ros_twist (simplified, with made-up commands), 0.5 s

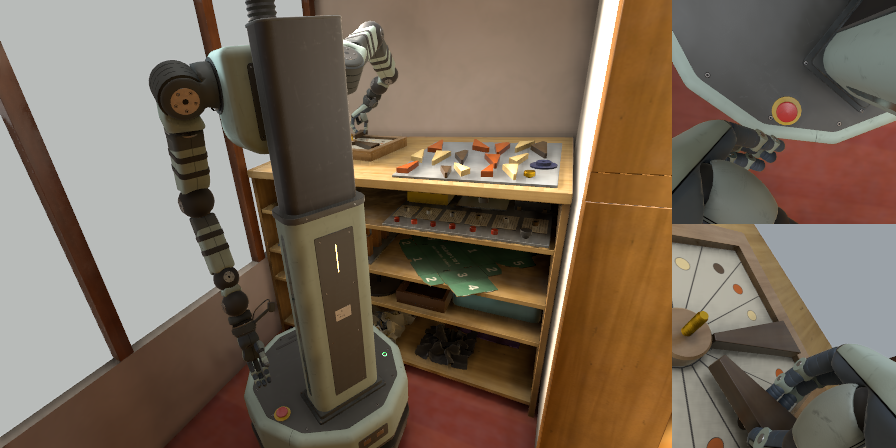R 480 -542 866, 2 -5 -100, 85 53 -1, 23, tips 13 20 105, 20 55 105, 5 57 106, -9 37 47. L -78 202 419, -92 0 -39, -39 -1 92, 81, tips 13 10 103, 18 -89 104, 3 -90 105, -11 -90 102. Base. Camera -821 360 1144, 80 -45 -40, -53 -84 -10

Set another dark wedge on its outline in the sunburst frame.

right_twist: {linear: {x: -0.007, y: 0.013, z: -0.012}, angular: {x: 0.00, y: -0.01, z: 0.01}}
right_gripper: {position: 0.008}
right_thumb: {thumb_x: 0.000, thumb_y: 0.000, thumb_z: 0.000}
right_index: {index_x: 0.000, index_y: 0.000, index_z: 0.000}
right_middle: {middle_x: 0.000, middle_y: 0.000, middle_z: 0.000}
right_ring: {ring_x: 0.000, ring_y: 0.000, ring_z: 0.000}
left_twist: {linear: {x: 0.000, y: 0.000, z: 0.000}, angular: {x: 0.00, y: 0.00, z: 0.00}}
left_gripper: {position: 0.081}
left_thumb: {thumb_x: 0.000, thumb_y: 0.000, thumb_z: 0.000}
left_index: {index_x: 0.000, index_y: 0.000, index_z: 0.000}
left_middle: {middle_x: 0.000, middle_y: 0.000, middle_z: 0.000}
left_ring: {ring_x: 0.000, ring_y: 0.000, ring_z: 0.000}
cmd_vel: {linear: {x: 0.000, y: 0.000}, angular: {z: 0.000}}
